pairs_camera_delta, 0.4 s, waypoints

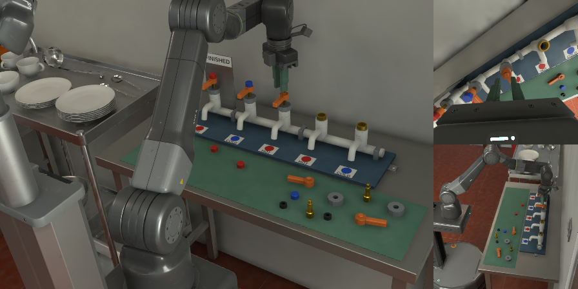R 185 -171 1540, 9 83 55, 48 45 -76, 22. Base. Camera 894, -9 -83 -55

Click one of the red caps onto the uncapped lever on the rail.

position x=-85 y=+31 z=-5 rotation rx=-0.9 ry=-8.2 rz=-5.6 grip=+12 | base forward=+0 left=+0 turn_left=+0.0
